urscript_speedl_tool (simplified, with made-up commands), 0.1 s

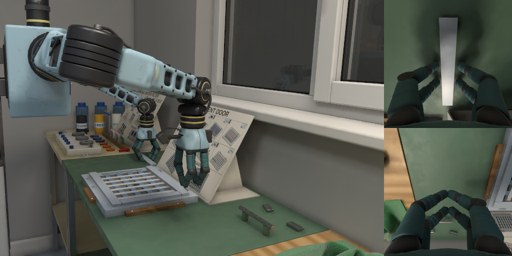R 5 286 857, 0 100 0, -46 0 89, 0, tips 19 -7 131, 19 6 130, -19 8 130, -19 -6 131. L -185 406 1510, 0 100 0, 90 0 44, 31, tips 19 24 131, 19 -24 131, -19 -24 131, -19 23 131. Base. Camera 421, 0 18 98, 100 -3 0

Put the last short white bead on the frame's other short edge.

right: speedl(in_tool([0.000, 0.000, 0.000, 0.00, 0.00, 0.00]), a=5)
right: rq_move(255)
right: set_thumb([0.000, 0.000, 0.000])
right: set_index([0.000, 0.000, 0.000])
right: set_middle([0.000, 0.000, 0.000])
right: set_ring([0.000, 0.000, 0.000])
left: speedl(in_tool([0.004, -0.002, 0.003, 0.00, 0.00, 0.00]), a=5)
left: rq_move(187)
left: set_thumb([0.000, -0.021, 0.000])
left: set_index([0.000, 0.021, 0.000])
left: set_middle([0.000, 0.021, 0.000])
left: set_ring([0.000, -0.021, 0.000])
set_base([0.000, 0.000, 0.00])
